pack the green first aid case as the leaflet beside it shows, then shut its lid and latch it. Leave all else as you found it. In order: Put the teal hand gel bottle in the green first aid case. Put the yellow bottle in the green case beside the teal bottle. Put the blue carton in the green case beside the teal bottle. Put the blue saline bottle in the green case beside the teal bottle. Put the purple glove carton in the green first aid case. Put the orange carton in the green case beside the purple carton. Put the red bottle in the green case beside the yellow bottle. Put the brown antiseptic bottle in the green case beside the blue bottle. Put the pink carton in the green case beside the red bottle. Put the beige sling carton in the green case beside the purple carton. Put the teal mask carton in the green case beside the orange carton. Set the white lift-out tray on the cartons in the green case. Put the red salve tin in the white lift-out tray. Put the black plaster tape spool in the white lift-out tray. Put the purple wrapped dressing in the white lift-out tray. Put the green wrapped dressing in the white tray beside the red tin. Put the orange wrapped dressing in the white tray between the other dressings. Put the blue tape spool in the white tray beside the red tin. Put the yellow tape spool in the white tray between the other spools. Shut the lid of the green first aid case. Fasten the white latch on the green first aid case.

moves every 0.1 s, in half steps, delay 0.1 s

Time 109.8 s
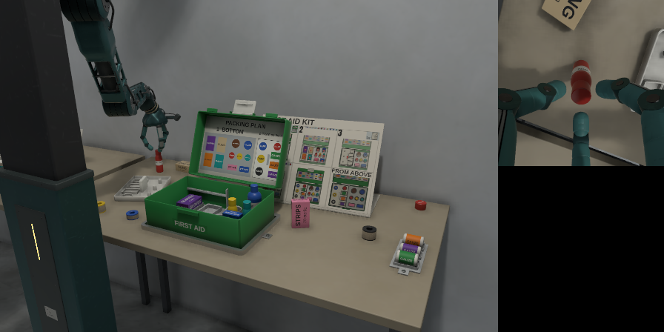C519 R404622663500600500451500413036t500473652i523513652m478513652e396558582

R500512502
hold
R500500500
hold
Rt500502500i498499500m502499500
Rt500505500i496498500m504498500
hold
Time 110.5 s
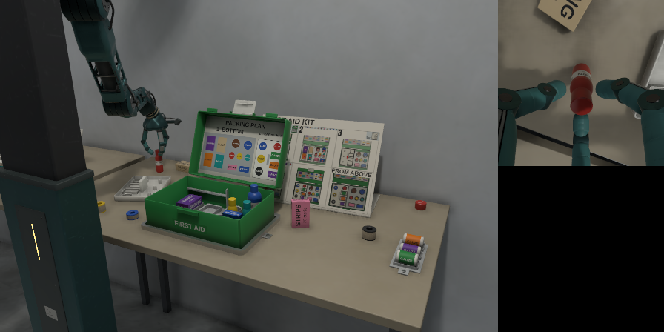C519 R404624663500600500451500413033t500475652i522513652m479512652e396558583

Rt500505500i496498500m504498500
Rt500505500i496498500m504498500
Ri496498500m504498500
Rt500505500i496498500m504498500
Rt500505500i496498500m504498500
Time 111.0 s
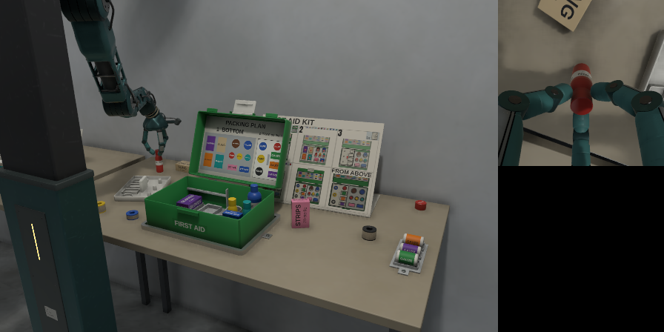C519 R404624663500600500451500413022t500481652i517510653m484510652e396558583

Rt500502499i497498499m503499499
Rt500506497i491495495m509495495
Rt500510494i485492491m515492491
Rt500512493i484491490m516491490
Rt500512494i485491491
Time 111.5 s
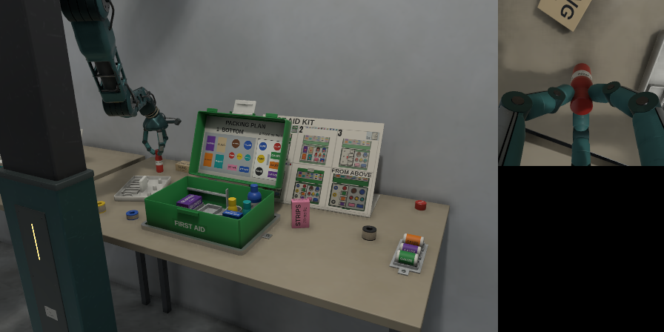C519 R404624663500600500451500413017t500483652i515509652m485509652e396558583

hold
hold
R500480500
R502462498
R506444487500502500500
R513438471500506500500
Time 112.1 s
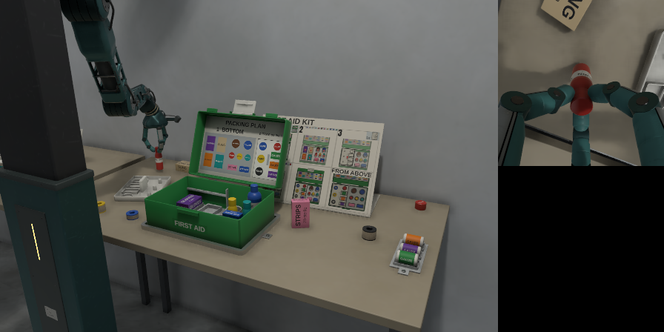C519 R405617662500600500451500413017t500483652i515509652m485509652e396559581

R524434445500510500500
R538436420498514500500
R545440400498518500500
R549446391498518500500
R550452387498520500500
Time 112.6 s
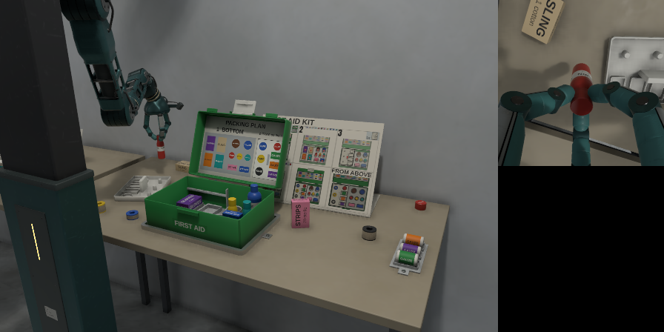C519 R412602645500600501441500419017t500483652i515509652m485509652e399566565

R552456387498520500500
R552460387498522498500
R556464384497524496500
R558470386498530498500
R560476385498538500500
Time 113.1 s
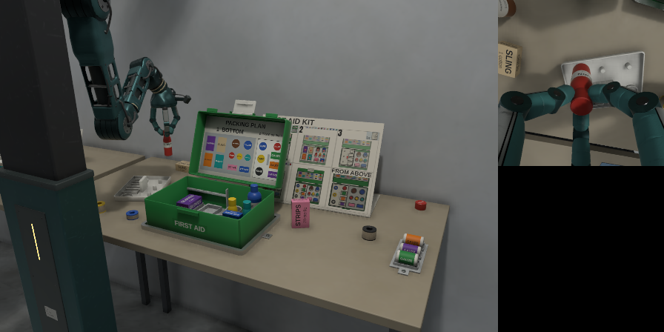C519 R426591615501600501427501432017t500483652i515509652m485508652e399570548

R562480385496550503500
R565484386496558503500
R563490391496564503500
R562494397498568500500
R558496406498570498500
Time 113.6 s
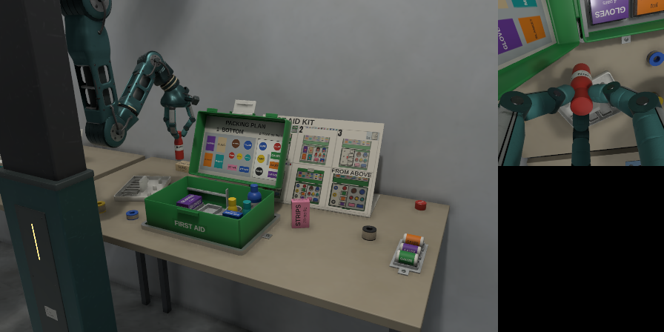C519 R442587586498600500404498474017t500483652i515509652m485508652e397570539

R557498412498572498500
R555502415498572498500
R558506416498572498500
R557508414498572498500
R559510412498572498500
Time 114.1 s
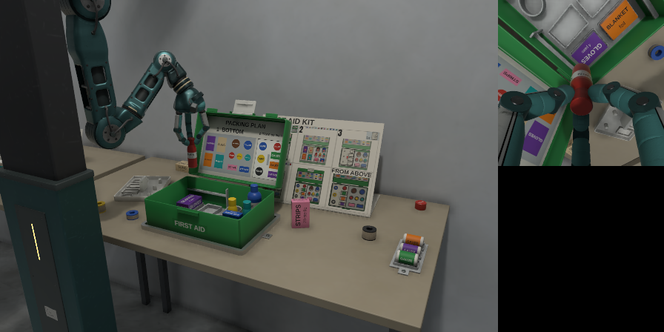C519 R456587564499600502407498536017t500483652i515509652m485508652e399570539

R562516407498572498500
R564524407498570498500
R556534417498558498500
R547542432498546498500
R529556458498528498500
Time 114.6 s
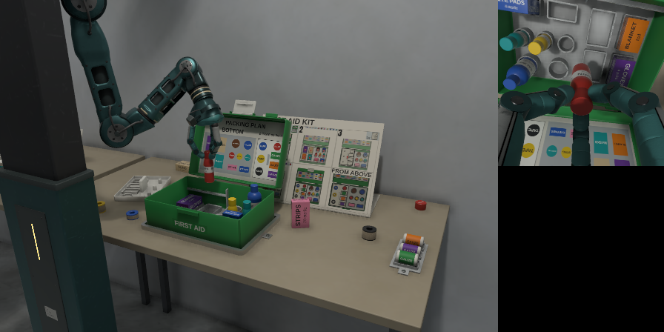C519 R471594540500600502444498583017t500483652i515509652m485508652e406570540

R513568481498512498500
R501570496
R500564500
R500552500
R500540500500500500500
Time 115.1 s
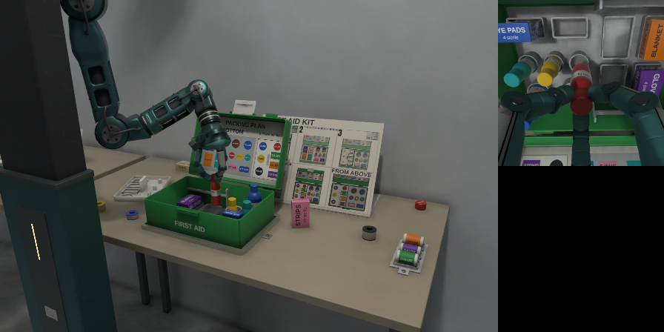C519 R473609538500600501449499586017t500483652i515509652m485508652e402570539

R500520500
R502506500
hold
hold
R502502500
R506506497498498498500
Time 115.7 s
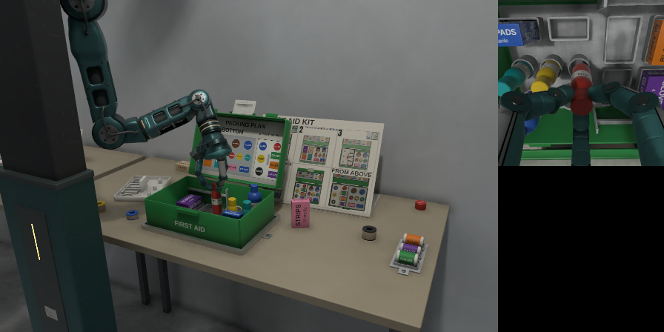C519 R473613538500600501449499586017t500484652i515509652m485508652e401570539

R506516497
R502524500
R498528500
R498526500
R500522500
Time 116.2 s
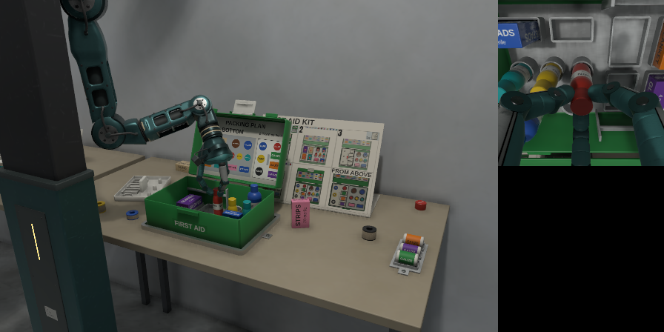C519 R474618538500600500448500585017t500484652i515509652m485508652e400570538

R500518500
R500514500
R500512500
hold
hold
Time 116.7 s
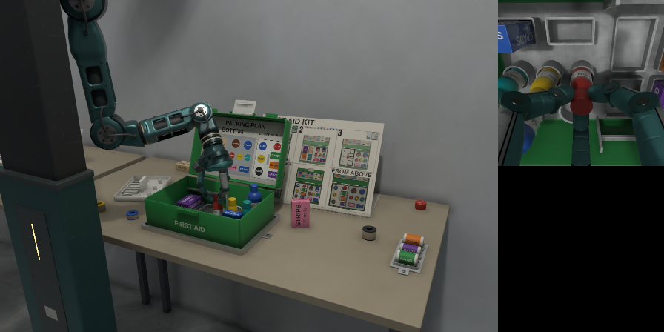C519 R474623538501600500448500585017t500484652i515509652m485508652e400570538

hold
Rt500506497i492496496m508495496
Rt500499500i499500500m501500500
Ri501500500m499500500
Rt500498500i501501500m499501500
Rt500498500i502501500m498501500
Rt500498500i502501500
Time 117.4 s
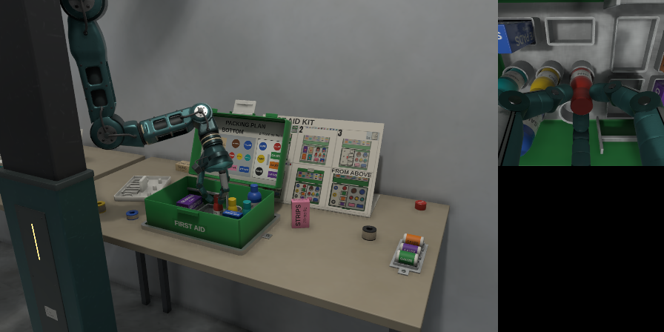C519 R474623538501600500448500585023t500480652i517510652m483510652e400570538

Rt500498500m498501500
Rt500498500i502501500m498501500
Rt500498500m498501500
hold
hold
Rt500499500
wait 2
R500484500t500496500i504502500m496502500
R498464502
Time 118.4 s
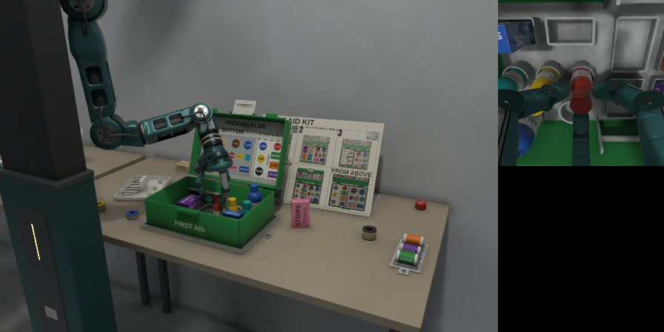C519 R474622538501600500448500585029t500477652i520511652m480511652e400570538

R496450509500492502500
R487446519499484504500
R476452537496468509500
R463460556492452514500
R455468567493440516500
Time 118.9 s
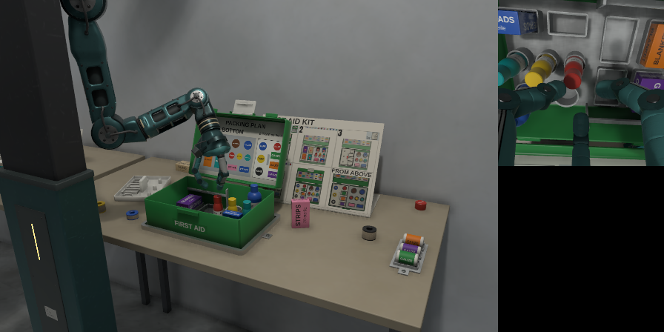C519 R470610543497600498435500576037t500473652i523513652m477513652e400570539

R452474570492436514500
R450476570492434514500
R446478573492434512500
R438476581493436507500
R431472588494438503500
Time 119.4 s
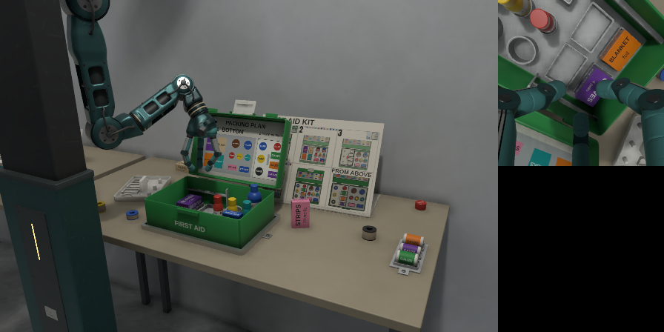C519 R457603561491598485404495528037t500473652i523513652m477513652e396570537

R424466593497442494500
R424464595502448487500
R428466595504446487500
R438466597506442489500
R457470608509448496500
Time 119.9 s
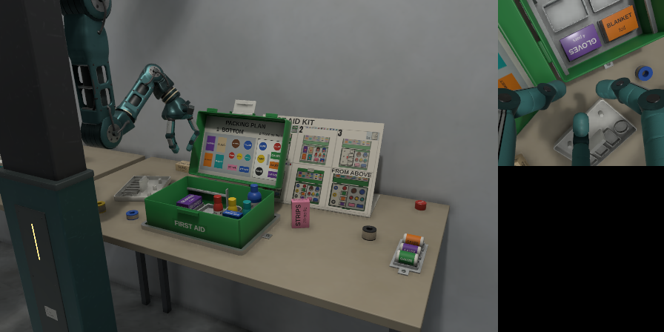C519 R437594587510598483404504471037t500473652i523513652m477513652e397570538

R477474618513460502500
R498482624515476505500
R517488625515488505500
R535496622516492509500
R546504618514488512500
